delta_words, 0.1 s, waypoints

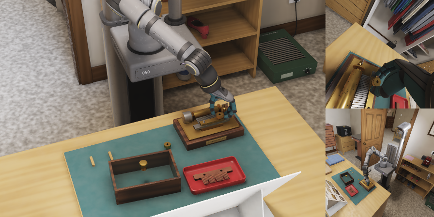R 144 1125 1297, -18 98 0, 98 18 -7, 29, tips 12 19 104, 20 60 105, 5 61 105. Base. Camera 1221, -2 65 76, 100 3 0

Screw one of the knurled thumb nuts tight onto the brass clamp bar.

R left 1 up 1 near 3 tipaway 1 ccw 42 tipright 1 open 1t500500500i500500500m500500500 B500500500
